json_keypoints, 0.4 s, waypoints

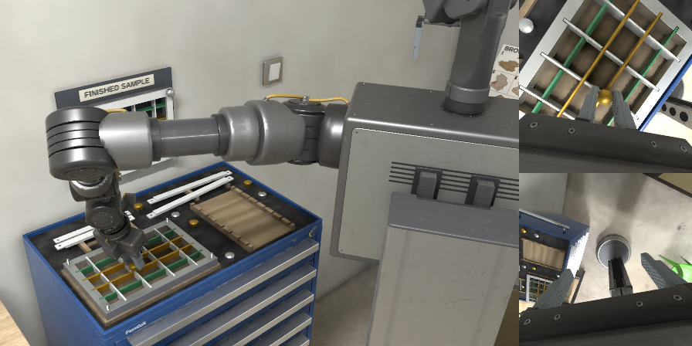R 488 12 497, 0 0 -100, 0 -100 0, 110. L 84 640 51, 34 -7 -94, -19 -98 0, 24. Base. Camera -797 114 850, 85 22 -49, 26 -96 3
{"right": {"points": [488.3, 11.6, 617.1, 488.4, 76.7, 497.2, 488.2, -53.3, 497.0]}, "left": {"points": [44.2, 647.8, 164.1, 80.3, 617.9, 51.4, 88.5, 661.3, 51.2]}, "base": [0.0, 0.0, 0.000]}

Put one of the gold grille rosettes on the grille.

{"right": {"points": [488.5, 11.5, 617.0, 488.6, 76.7, 497.1, 488.4, -53.3, 496.9]}, "left": {"points": [44.5, 648.1, 152.3, 82.8, 630.0, 39.6, 86.6, 650.0, 39.5]}}
